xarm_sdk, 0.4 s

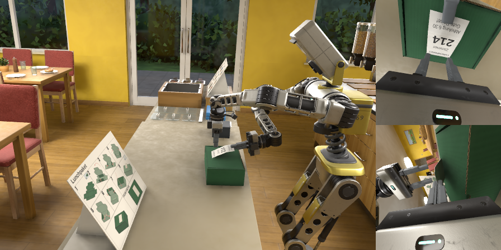R 446 6 129, 97 16 -21, -20 -4 -98, 0. L 534 13 149, 0 0 -100, -7 100 0, 40. Base. Camera 551 1459 762, 8 -94 -34, -100 -9 3
right.set_servo_cartesian([445.7, 5.5, 128.6, -101.9, -0.2, -80.8])
right.set_gripper_position(1)
left.set_servo_cartesian([533.6, 13.5, 149.3, 179.9, -0.1, -176.1])
left.set_gripper_position(309)
base.move(0.0, 0.0, 0.0)

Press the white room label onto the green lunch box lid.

right.set_servo_cartesian([440.0, 5.8, 107.2, -101.9, -0.2, -80.8])
right.set_gripper_position(3)
left.set_servo_cartesian([533.3, 13.5, 102.6, 180.0, -0.1, -176.1])
base.move(0.1, 0.0, 0.0)
